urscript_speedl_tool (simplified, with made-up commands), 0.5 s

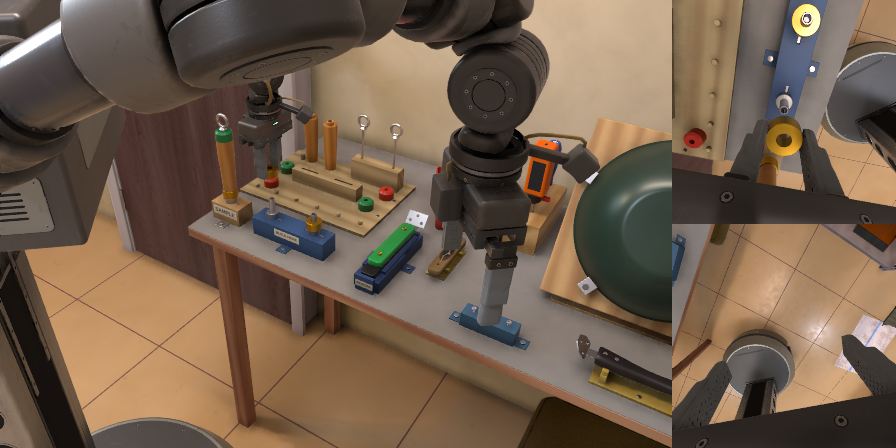R 136 401 493, 0 100 0, 14 0 -99, 110. L -137 618 1095, 0 100 0, -55 0 -84, 32. Base. Camera 771, 0 57 82, 100 0 0

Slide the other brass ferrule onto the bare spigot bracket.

right: speedl(in_tool([0.000, 0.000, 0.000, 0.00, 0.00, 0.00]), a=5)
right: rq_move(0)
left: speedl(in_tool([0.001, 0.000, 0.097, 0.00, 0.00, 0.00]), a=5)
left: rq_move(199)
set_base([0.000, 0.000, 0.000])
